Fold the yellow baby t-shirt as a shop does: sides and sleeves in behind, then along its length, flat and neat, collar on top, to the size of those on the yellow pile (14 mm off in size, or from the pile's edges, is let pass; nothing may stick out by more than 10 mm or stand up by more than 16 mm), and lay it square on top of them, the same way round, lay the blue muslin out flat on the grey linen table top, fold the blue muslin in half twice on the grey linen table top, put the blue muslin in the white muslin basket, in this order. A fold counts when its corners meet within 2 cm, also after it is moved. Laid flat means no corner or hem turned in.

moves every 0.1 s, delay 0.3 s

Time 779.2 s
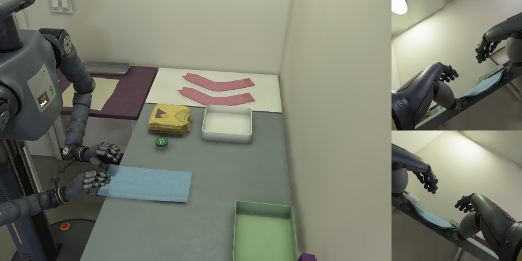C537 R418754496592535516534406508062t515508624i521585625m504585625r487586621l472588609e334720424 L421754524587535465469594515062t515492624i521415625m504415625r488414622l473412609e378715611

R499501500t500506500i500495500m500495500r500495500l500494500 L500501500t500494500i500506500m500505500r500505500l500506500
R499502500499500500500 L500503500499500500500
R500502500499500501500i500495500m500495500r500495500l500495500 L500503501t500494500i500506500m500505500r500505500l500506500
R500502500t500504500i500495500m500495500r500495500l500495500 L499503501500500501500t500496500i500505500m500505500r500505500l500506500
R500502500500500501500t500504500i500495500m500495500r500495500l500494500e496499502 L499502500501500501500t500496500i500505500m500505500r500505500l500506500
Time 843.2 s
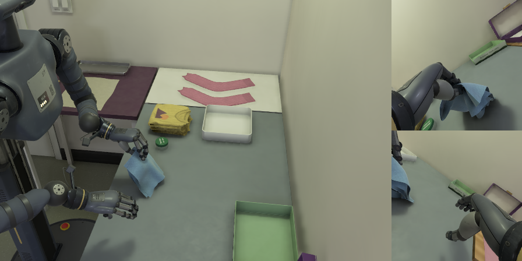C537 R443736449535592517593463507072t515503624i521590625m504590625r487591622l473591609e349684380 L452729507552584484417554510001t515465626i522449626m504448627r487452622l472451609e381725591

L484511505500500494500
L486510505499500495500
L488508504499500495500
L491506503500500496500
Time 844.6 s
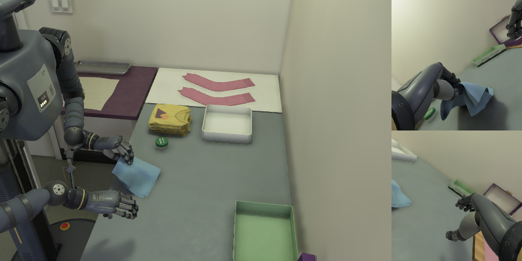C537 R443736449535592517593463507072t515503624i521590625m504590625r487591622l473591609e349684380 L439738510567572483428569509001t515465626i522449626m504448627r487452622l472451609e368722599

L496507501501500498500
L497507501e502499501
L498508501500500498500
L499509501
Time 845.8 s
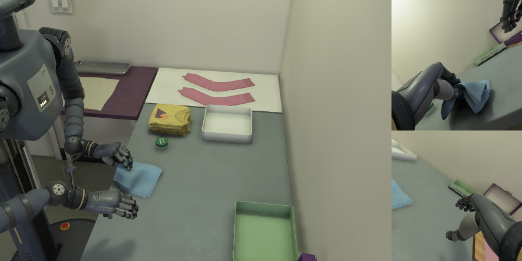C537 R443736449535592517593463507072t515503624i521590625m504590625r487591622l473591609e349684380 L437747512572567483433574510001t515464626i522449626m504448627r487452622l472451609e368721601

L501504502500500499500
L501503501
hold
hold
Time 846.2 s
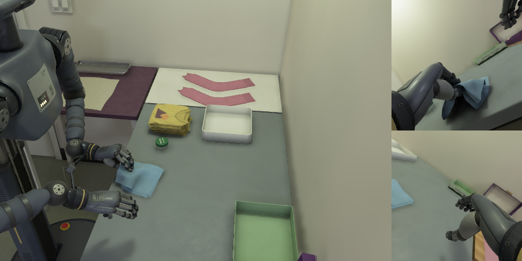C537 R443736449535592517593463507072t515503624i521590625m504590625r487591622l473591609e349684380 L438750513574566483435575510001t515464626i522449626m504448627r487452622l472451609e368721601

hold
L501496500500500501500
L503491499500500502500
L506484499500499504500
L509478499500499506500
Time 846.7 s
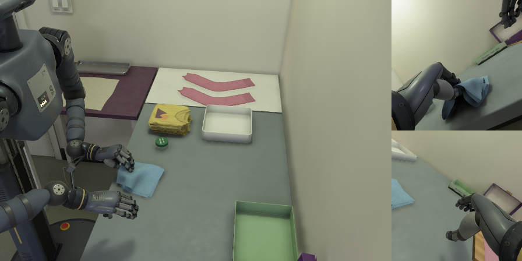C537 R443736449535592517593463507072t515503624i521590625m504590625r487591622l473591609e349684380 L438750513574565483435576510001t515464626i522449626m504448627r487452622l472451609e368721601

L511475499500500508500
L514473499500500509500e511501499
L516472499500500510500e516502496
L518473500500500510500e518503493
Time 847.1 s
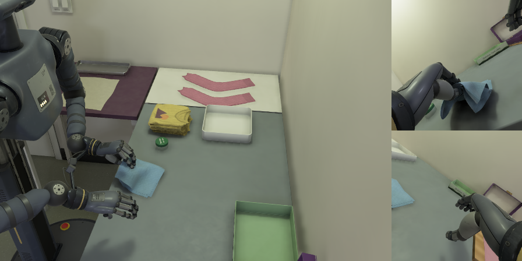C537 R443736449535592517593463507072t515503624i521590625m504590625r487591622l473591609e349684380 L440744513570570484431571509001t515465626i522449626m504448627r487452622l472451609e368721601

L520474501500500509500e521503492
L521475502500500509500e525503490
L520477503500500509500e526501491
L520479504501500507500
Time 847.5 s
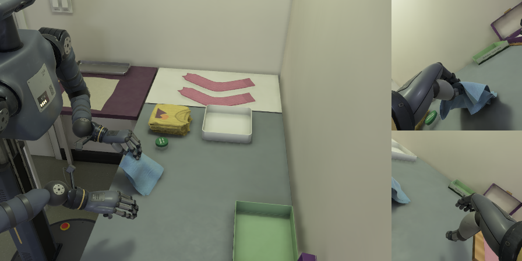C537 R443736449535592517593463507072t515503624i521590625m504590625r487591622l473591609e349684380 L447732513559579484421560509001t515465626i522449626m504448627r487452622l472451609e375722600

L520480508501500506500
L521480512500500506500
L522480515500500505500
L522482518500500505500
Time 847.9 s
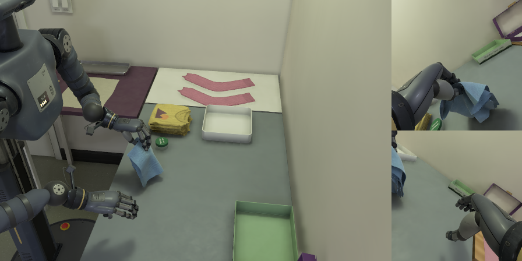C537 R443736449535592517593463507072t515503624i521590625m504590625r487591622l473591609e349684380 L456722514548586484414550510001t515465626i522449626m504448627r487452622l472451609e386722596

L522484520500500505500
L522486520500500505500
L522489519500500504500e519486513
L522492519500500504500
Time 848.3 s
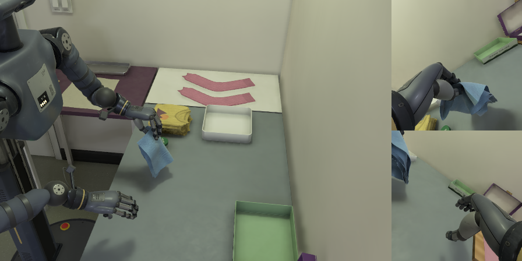C537 R443736449535592517593463507072t515503624i521590625m504590625r487591622l473591609e349684380 L465714520541590484410542510001t515465626i522449626m504448627r487452622l472451609e396719597

L522495519
L522496519
L521496520
L521497521
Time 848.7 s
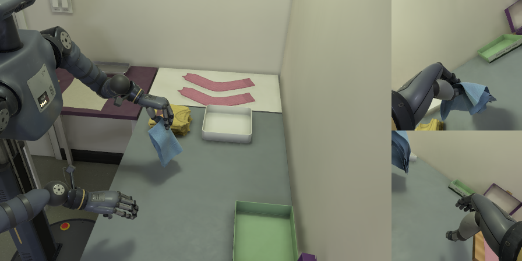C537 R443736449535592517593463507072t515503624i521590625m504590625r487591622l473591609e349684380 L474709529534593484407536510001t515465626i522449626m504448627r487452622l472451609e404714603

L521497521500499500500
L521497522
L522497522
L522497522
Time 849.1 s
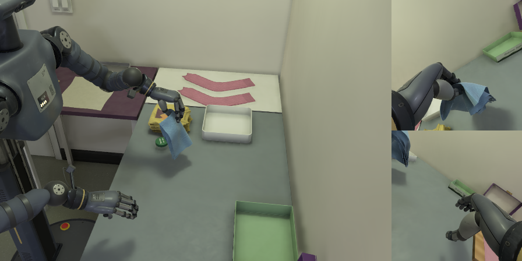C537 R443736449535592517593463507072t515503624i521590625m504590625r487591622l473591609e349684380 L484708538533593484407535510001t515465626i522449626m504448627r487452622l472451609e406709609

L521497522
L521498522
L522498522500499499500
L522499522
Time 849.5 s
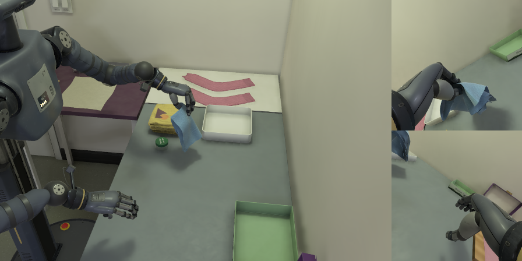C537 R443736449535592517593463507072t515503624i521590625m504590625r487591622l473591609e349684380 L494706548533593484407535509001t515465626i522449626m504448627r487452622l472451609e407704613

L522499522
L522498522
L522499522
L522499521
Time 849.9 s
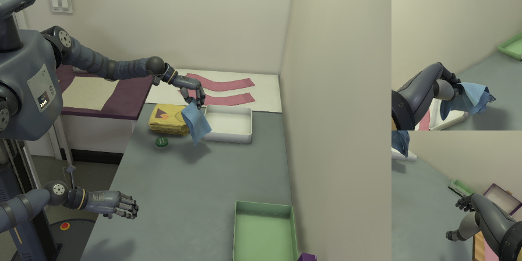C537 R443736449535592517593463507072t515503624i521590625m504590625r487591622l473591609e349684380 L503706558534593485407535509001t515465626i522449626m504448627r487452622l472451609e408701617

L522499520
L523500520
L523500519500499499500
L523500519
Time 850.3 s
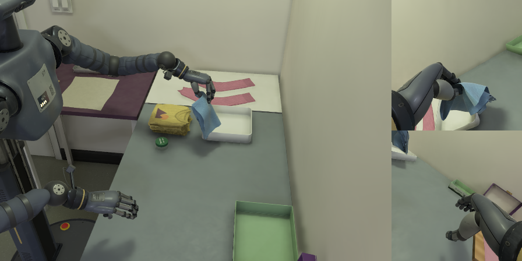C537 R443736449535592517593463507072t515503624i521590625m504590625r487591622l473591609e349684380 L513705567534593485407536509001t515465626i522449626m504448627r487452622l472451609e411697619

L523501519
L523501519501499499500
L524500518
L524500518
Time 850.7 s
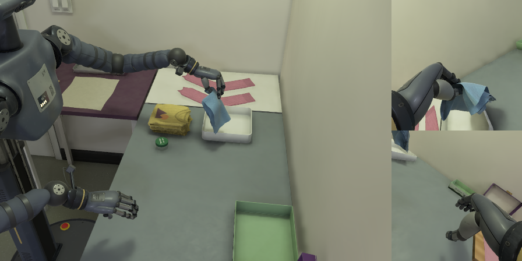C537 R443736449535592517593463507072t515503624i521590625m504590625r487591622l473591609e349684380 L524705576535593485407536508001t515465626i522449626m504448627r487452622l472451609e415694618

L524501518500500499500
L524502518
L524502518500499499500
L524501517
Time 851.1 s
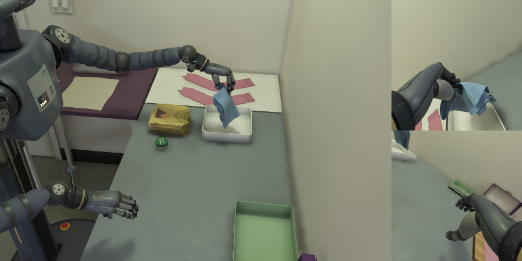C537 R443736449535592517593463507072t515503624i521590625m504590625r487591622l473591609e349684380 L534706584535592486407537508001t515465626i522449626m504448627r487452622l472451609e421691616

L522501516500499499500
L519501513
L514501510500500499500
L509501506
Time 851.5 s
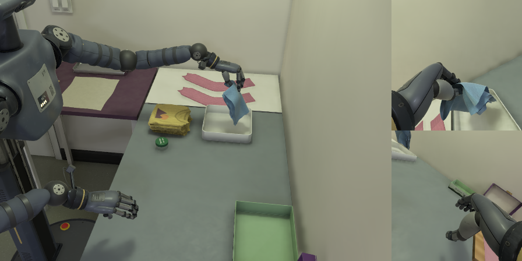C537 R443736449535592517593463507072t515503624i521590625m504590625r487591622l473591609e349684380 L545707592536592486408537507001t515465626i522449626m504448627r487452622l472451609e428687612

L504500504
hold
hold
hold
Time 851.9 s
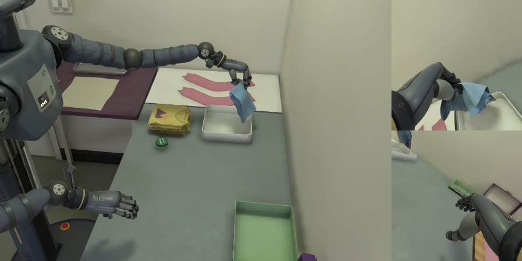C537 R443736449535592517593463507072t515503624i521590625m504590625r487591622l473591609e349684380 L552707597537592485408538507001t515465626i522449626m504448627r487452622l472451609e433683608

hold
hold
hold
hold
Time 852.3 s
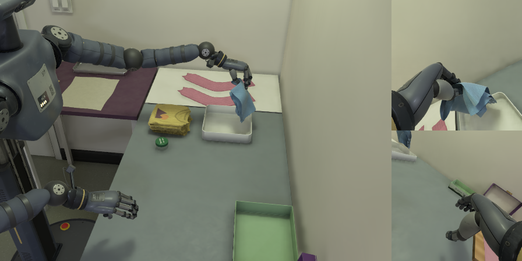C537 R443736449535592517593463507072t515503624i521590625m504590625r487591622l473591609e349684380 L552707597537592486408538507001t515465626i522449626m504448627r487452622l472451609e433683608

hold
hold
hold
hold
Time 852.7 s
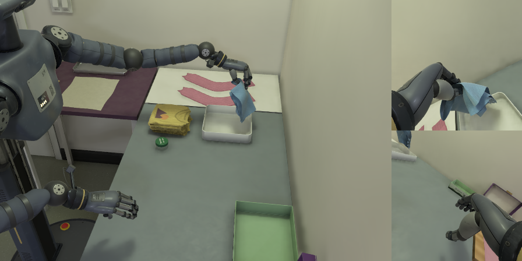C537 R443736449535592517593463507072t515503624i521590625m504590625r487591622l473591609e349684380 L552707597537592486408538507001t515465626i522449626m504448627r487452622l472451609e433683608

hold
hold
hold
hold
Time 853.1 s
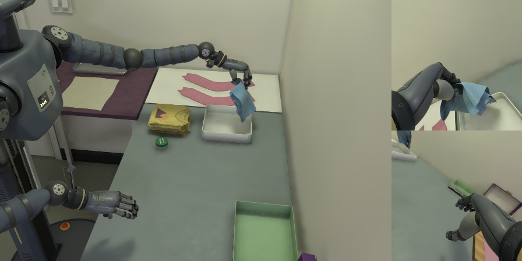C537 R443736449535592517593463507072t515503624i521590625m504590625r487591622l473591609e349684380 L552707597537592486408538507001t515465626i522449626m504448627r487452622l472451609e433683608

hold
L500503500
L500506500500500499500
L500511499
L500515499500500498500
L499517499501500497500
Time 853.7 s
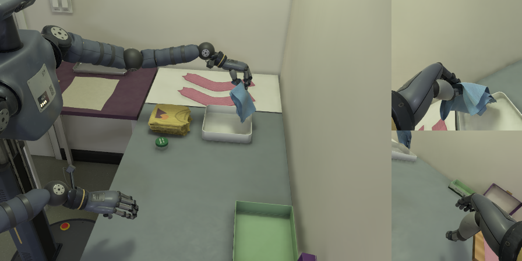C537 R443736449535592517593463507072t515503624i521590625m504590625r487591622l473591609e349684380 L552708597537592486408539507001t515465626i522449626m504448627r487452622l472451609e433683608

L498518500501500497500
L495519499500500496500
L491519499500500495500
L488517500500500495500
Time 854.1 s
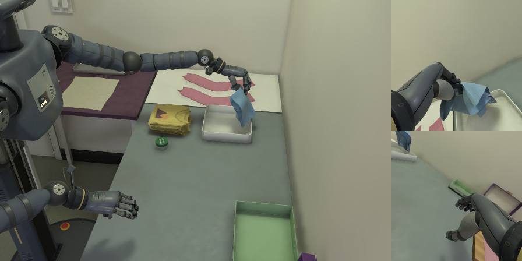C537 R443736449535592517593463507072t515503624i521590625m504590625r487591622l473591609e349684380 L552715597540590486409542507001t515465626i522449626m504448627r487452622l472451609e432687607

L486515500500500494500
L484513500500500494500
L483512501500500494500
L482511501499500494500
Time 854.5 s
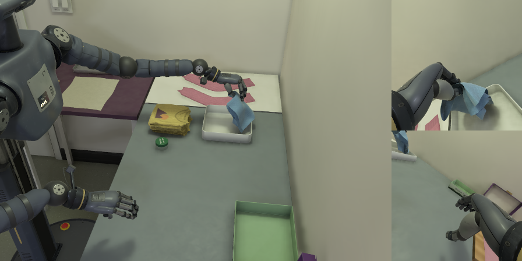C537 R443736449535592517593463507072t515503624i521590625m504590625r487591622l473591609e349684380 L548723597547587486413548507001t515465626i522449626m504448627r487452622l472451609e426693608

L481511502499500494500
L481511502500500494500
L482512501500500494500
L483511502500500494500
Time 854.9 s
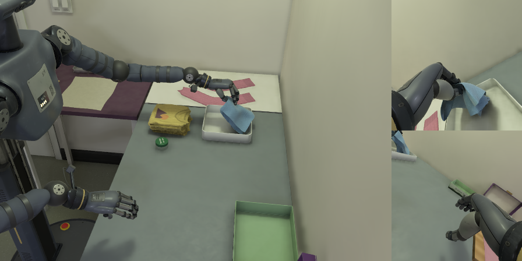C537 R443736449535592517593463507072t515503624i521590625m504590625r487591622l473591609e349684380 L541728597555582486418556507001t515465626i522449626m504448627r487452622l472451609e417699612

L483511502500500494500
L484510502500501495500
L486509502500501496500
L489506502500500496500
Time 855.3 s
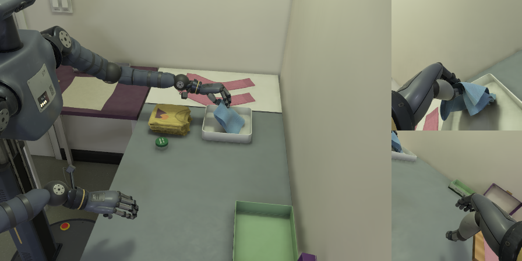C537 R443736449535592517593463507072t515503624i521590625m504590625r487591622l473591609e349684380 L533733598563577486423564507001t515464626i522449626m504448627r487452622l472451609e407703615

L493504500
L497502500500500499500
hold
hold
